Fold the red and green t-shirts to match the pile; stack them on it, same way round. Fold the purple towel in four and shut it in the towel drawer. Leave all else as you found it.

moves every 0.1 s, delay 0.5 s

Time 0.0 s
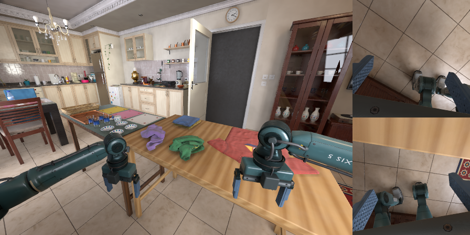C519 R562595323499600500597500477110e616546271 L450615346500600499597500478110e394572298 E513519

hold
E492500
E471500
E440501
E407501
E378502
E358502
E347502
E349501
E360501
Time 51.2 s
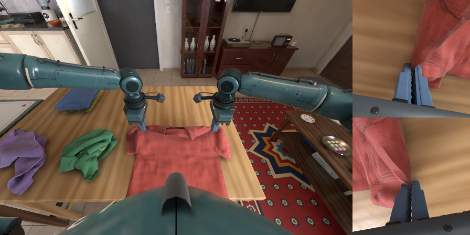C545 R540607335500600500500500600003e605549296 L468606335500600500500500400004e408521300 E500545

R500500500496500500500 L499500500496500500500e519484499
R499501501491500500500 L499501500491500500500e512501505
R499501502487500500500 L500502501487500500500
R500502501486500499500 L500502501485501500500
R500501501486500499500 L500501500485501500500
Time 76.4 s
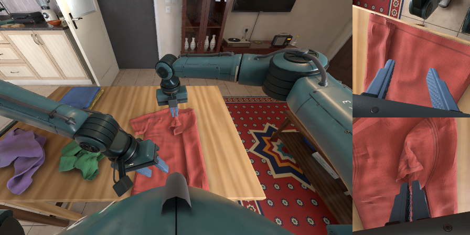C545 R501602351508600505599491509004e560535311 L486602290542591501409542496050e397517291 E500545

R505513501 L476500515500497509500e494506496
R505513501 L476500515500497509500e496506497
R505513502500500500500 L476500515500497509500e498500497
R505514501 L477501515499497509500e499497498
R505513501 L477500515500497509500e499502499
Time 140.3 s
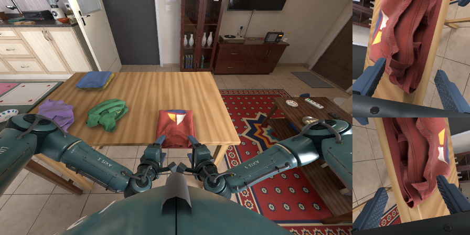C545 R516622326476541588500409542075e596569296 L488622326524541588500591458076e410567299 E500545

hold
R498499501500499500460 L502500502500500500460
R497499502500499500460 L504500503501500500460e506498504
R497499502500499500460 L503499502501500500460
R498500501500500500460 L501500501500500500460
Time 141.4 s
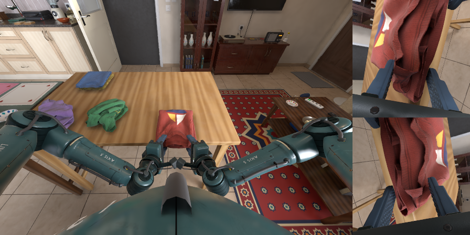C545 R515621330475541588500409542041e595568297 L489622330524541588500591458040e411565300 E500545

R500500499500500500491 L500500500500500500490
R500500499500500500493 L500500500500500500490
R500501500500500500495 L500500500500500500493
R500501500500500500495 L500500500500500500494
L500501500500500500495
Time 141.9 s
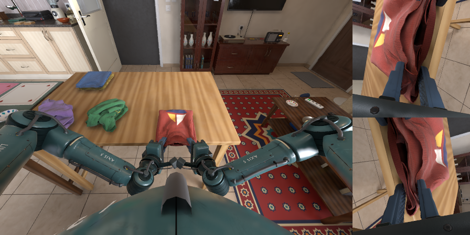C545 R515621330475541588500409542017e595567297 L489621330524541588500591458025e411565300 E500545

hold
hold
R500501500499500500500
R500495500 L500495499
R501483500 L500484499498500500500
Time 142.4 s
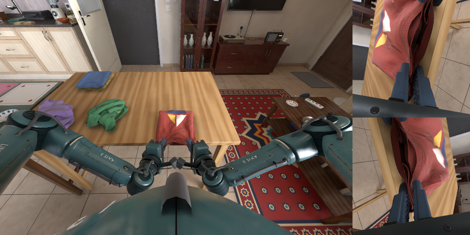C545 R515621330475540588500409541008e595567297 L489621330524540588500591459009e411565300 E500545

R501476501498500499500 L500476501497500500500
R500476504498500500500 L500476503
R500479505498500500500e503483503 L500479504498500500500e496482503
R500480505498500500500 L500480505498500500500
R500480504498500500500 L500480505498500500500
R500481505497500500500 L500480504498500500500
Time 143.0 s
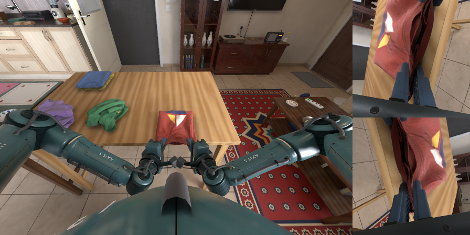C545 R515617330475541588500410543007e597564297 L489617330524542588500590457009e410562301 E500545

R500481506 L500480506498500500500
R500480508498500500500 L500480508498500500500
R500479509498500500500 L500480510498500500500
R499479510497500500500e502480501 L500479510497500500500e496480500
R500479510e501480501 L500479510497500500500e496479499
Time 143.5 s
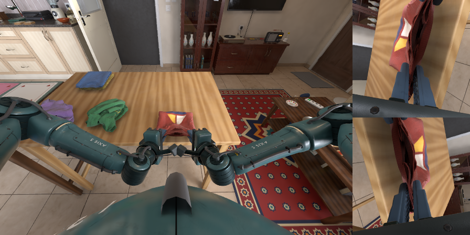C545 R515607332475545586500411546007e598557298 L489607332524545586500589454009e408555301 E500545

R500479511498500500500 L500479510498500500500e496481499
R500480511497500500500 L500479511498500500500
R500480510497500500500 L500479511498500500500
R500479511498500500500 L500479511498500500500
R500479512498500500500 L500480511497500500500
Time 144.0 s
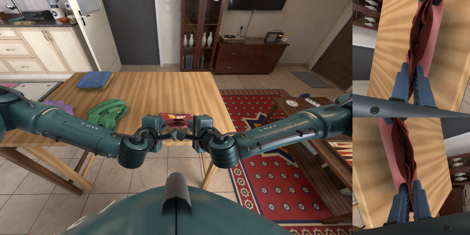C545 R515595337475549584500414550007e601547298 L489595336524549584500586450009e405544301 E500545

R500480513497500500500 L499479513497500500500
R500479513 L500479514498500500500
R500479513498500500500 L500479513498500500500
R500479513498500500500 L500479513498500500500e499483497
R500479514498501500500 L500479513498500500500
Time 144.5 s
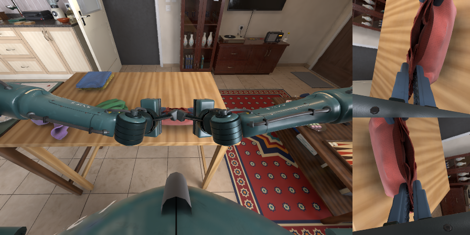C545 R515584342475552582500416554007e602538298 L489585342524552582500584446009e403536300 E500545

R500480513497500500500 L500479513498500500500
R499479512 L500478512498500500500
R500476509499500500500 L500476509498500500500
R500474508499500500500e497482497 L500474507
R500473507e496482497 L500473507499500500500
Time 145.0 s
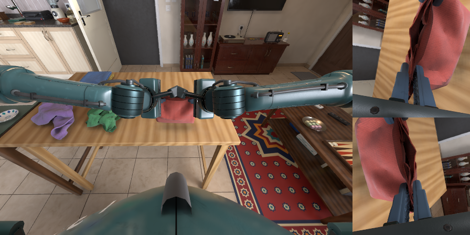C545 R515573349475556579500418557007e603531297 L489574349524556580500582443009e402528298 E500545

R500473507499500499500 L500473507499500500500
R500473507498500500500 L500473508499500500500
R500473507 L500474507499500500500e502486496
R500474508499500500500 L500474507498500499500e503485496
R500480506 L500479505
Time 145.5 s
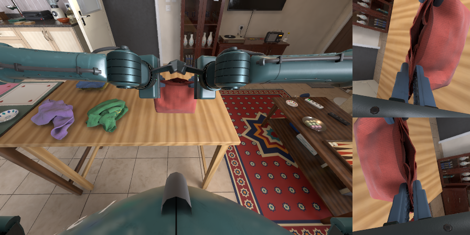C545 R515561355475558577500420560007e602523295 L489561355524558578500580440009e403521297 E500545

R500490503 L500490503
hold
L500500500
hold
hold
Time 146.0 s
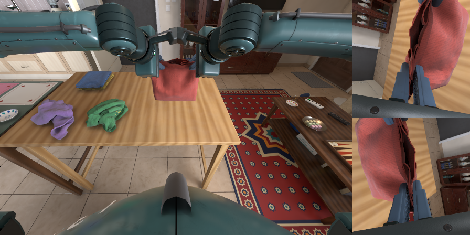C545 R515547359475560576500421562007e600517294 L489547359524560576500578438008e404514295 E500545

hold
hold
hold
hold
hold
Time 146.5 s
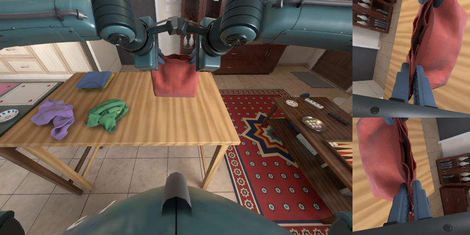C545 R515546359475560576500421562007e600517294 L489546359524560576500578438008e404514295 E500545

hold
hold
hold
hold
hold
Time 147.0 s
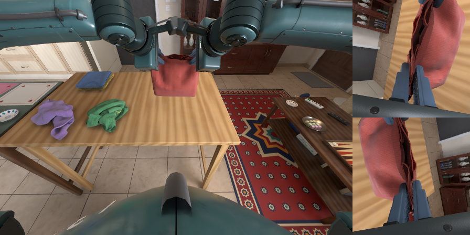C545 R515546359475560576500421562007e600517294 L489546359524560576500578438008e404514295 E500545

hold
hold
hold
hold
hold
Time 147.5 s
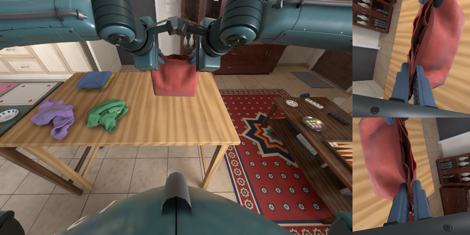C545 R515546359475560576500421562007e600517294 L489546359524560576500578438008e404514295 E500545

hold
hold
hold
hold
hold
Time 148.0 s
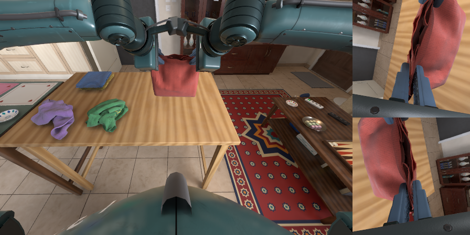C545 R515546359475560576500421562007e600517294 L489546359524560576500578438008e404514295 E500545

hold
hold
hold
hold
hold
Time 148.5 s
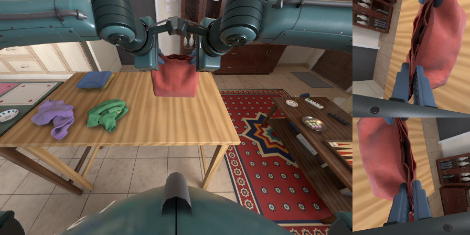C545 R515546359475560576500421562007e600517294 L489546359524560576500578438008e404514295 E500545

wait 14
B501501500
B501504500
R500500500 B502507500
B504510500
B505512500
B506514500
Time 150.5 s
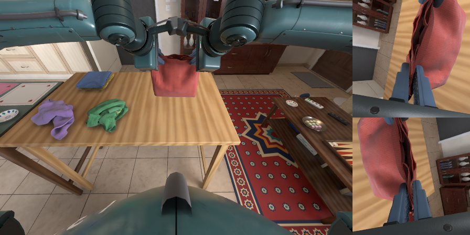C545 R515546359475560576500421562007e600517295 L489546359524560576500578438008e404514295 E500545

B506517501
B507520501
B508523500
B510525500
B511526500
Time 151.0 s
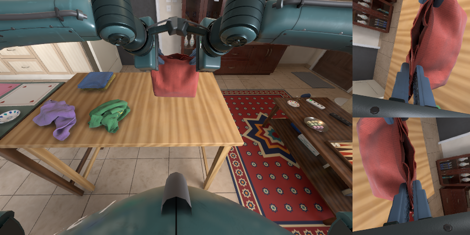C545 R515546359475560576500421562007e599517295 L489546359524560576500578438008e403514295 E500545

B511528501
B511530501
B512533501
B513535500
B514536500
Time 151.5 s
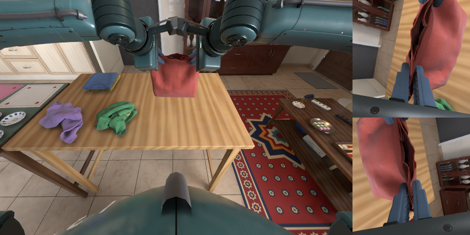C545 R515546359475560576500421562007e600517294 L489546359524560576500578438008e404514295 E500545

B514537501
B514538501
B515539501
B515539501
B516540501
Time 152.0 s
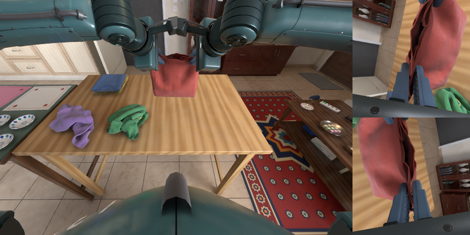C545 R515546359475560576500421562007e600517294 L489546359524560576500578438008e404514295 E500545

B515541500
B516541500
B516541501
B516541501
B515541501
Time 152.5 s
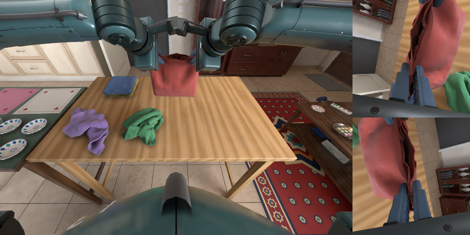C545 R515546359475560576500421562007e598517295 L489546359524560576500578438008e402514296 E500545

B515540501
B515540501
B515539500
B514537500
B514536501
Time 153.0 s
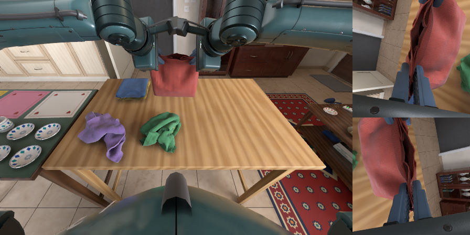C545 R515546359475560576500421562007e600517294 L489546359524560576500578438008e404514295 E500545

B513535501
B513534501
B512532500
B512530500
B511528500
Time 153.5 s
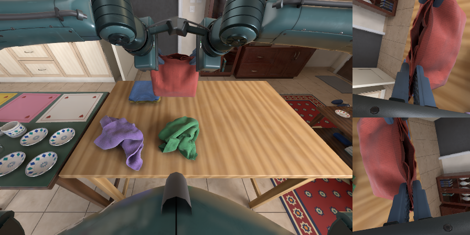C545 R515546359475560576500421562007e600517294 L489546359524560576500578438008e404514295 E500545

B510525501
B509524501
B508522500
B507519500
L500500500 B506516500
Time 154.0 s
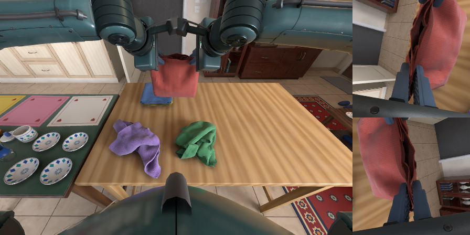C545 R515546359475560576500421562007e600517294 L489546359524560576500578438008e404514295 E500545

B505514501
B504511500
B503508500
B502505500
B501503500
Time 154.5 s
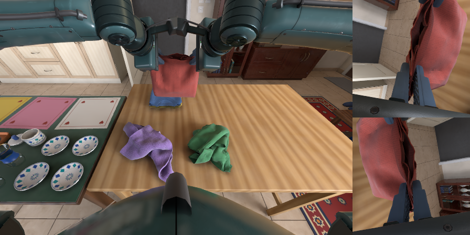C545 R515546359475560576500421562007e600517295 L489546359524560576500578438008e403514295 E500545

hold
hold
hold
hold
hold
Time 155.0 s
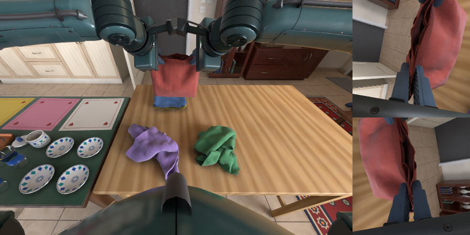C545 R515546359475560576500421562007e600517294 L489546359524560576500578438008e404514295 E500545

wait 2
R498501509501500500500 L498501509501500500500
R496501518503500500500 L496501518503500500500
R496502522503500500500 L496502523504500500500
R496501522504500500500 L496501523504500500500
R496501521504500500500 L496501521503500500500
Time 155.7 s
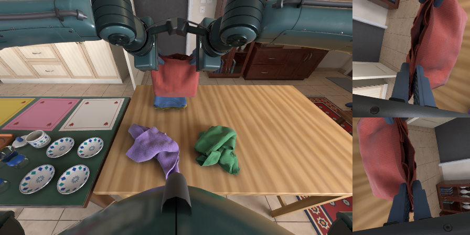C545 R515546359475560576500421562007e600517294 L489546359524560576500578438008e404514295 E500545

R496501522504501500500 L496501521503500500500
R496501522503501500500 L496501522504500500500
R496502521503500500500 L496501522504500500500
R496501521504500500500 L495502522504500500500
R496501521504500500500e490502505 L495501522504500500500e503503503
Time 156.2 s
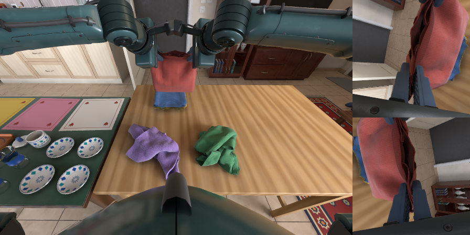C545 R513546370475555580500418557007e596519298 L487547370524556579500582442008e404518297 E500545

R496501522504500500500e490501505 L495501521504500500500e503502503
R495501522504500501500 L496500521504500500500
R496501521503501501500 L496502522503500500500
R496502521503501500500 L496502522503501500500
R497503521504500500500 L496504521504500500500
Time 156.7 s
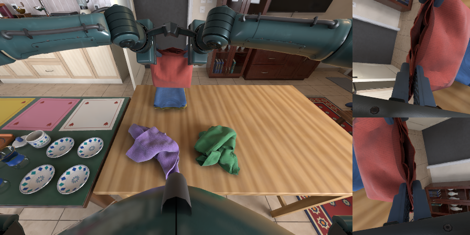C545 R511547381476550583500415552007e591522301 L485547381524551583500585448008e406521299 E500545

R496506520504500500500 L497506520504500500500
R498507520503500500500 L498507519503500500500
R497508519503500500500 L497507519503500499500
R497507519504500500500 L496508520504500499500
R497507519504500500500 L497508520504500500500
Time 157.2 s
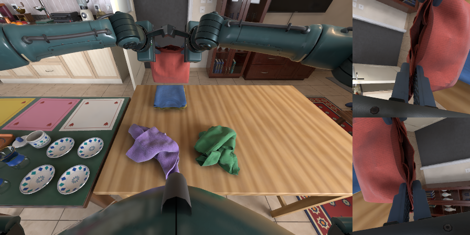C545 R509549393476545586501412547007e585525305 L483549393525545586499588453008e409524301 E500545

R497508520503500500500 L497507519504500500500
R497508520503500500500 L497507519503500500500
R497508519503500500500 L497507520503500500500
R498507519504500500500 L497508520503500500500e511506505
R497507519504500500500 L497508519504500500500e511506505
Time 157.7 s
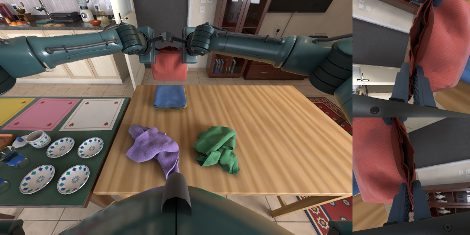C545 R508552402477540588500409542007e581528307 L481553402525541588500591458008e411528303 E500545

R497507519504500500500 L497508519504499500500
R498509517 L498509517
R499511515502500500500 L499511514502500500500
R500511513502500500500 L500511512502500500500
R499511512502500500500 L499512512502500500500
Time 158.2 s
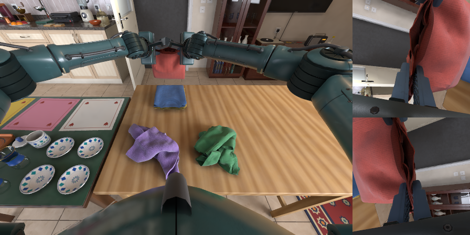C545 R506557413477535591500407536007e572534310 L480557414525535590500593464008e418532307 E500545

R500511512502500500500 L500511513502500500500
R500511512502500500500 L499511512502500500500
R500507508 L500506507
hold
hold
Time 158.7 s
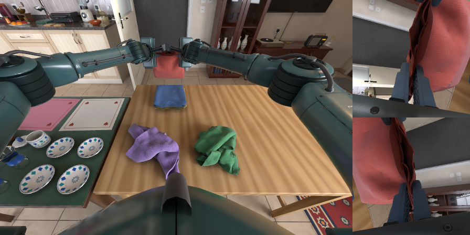C545 R505562421476532592500405532007e564539311 L479562421525532591500594467008e424537309 E500545

hold
hold
hold
L500500500
hold
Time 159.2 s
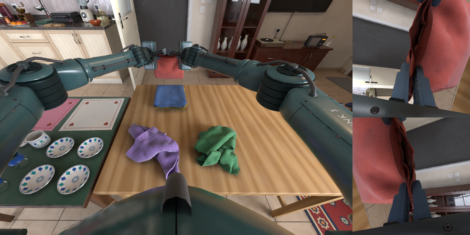C545 R505566424476530592500405531007e560542311 L479565424525530592500595469008e427540310 E500545

hold
hold
hold
hold
hold
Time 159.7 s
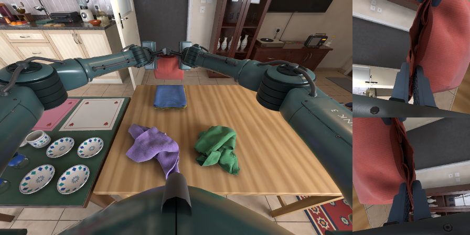C545 R506566424476530592500405531007e560542311 L479566424525530592500595469008e427540310 E500545

hold
hold
hold
hold
R500505500 L500505501
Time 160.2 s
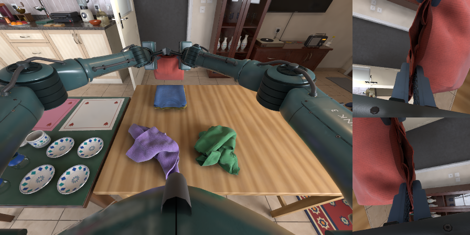C545 R506566424476530592500405531007e560542311 L479566424525530592500595469008e427540310 E500545

R500510501 L501510501
R500513501 L501513501501500500500
R501512501e498504500 L501513501
R501513501 L501513501
R501513500 L501513501
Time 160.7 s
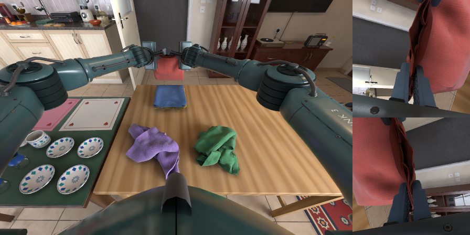C545 R506566424476530592500405531007e560542311 L479566425525530592500595469008e427540310 E500545

R500513496 L500513497
R500512492 L500512492
R500512489 L499512489
R500512488 L500512489
R500511487 L500511488
